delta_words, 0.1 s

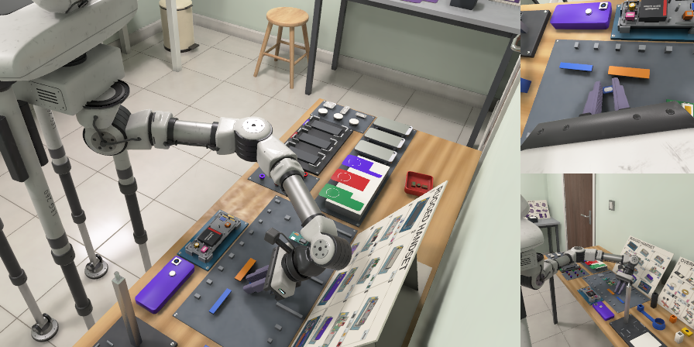R 6 853 609, -70 70 15, 21 0 98, 19. Base. Camera 870, 2 65 76, 100 -3 0

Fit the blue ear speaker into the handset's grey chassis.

R up 3 tipaway 0 close 19 B500500500
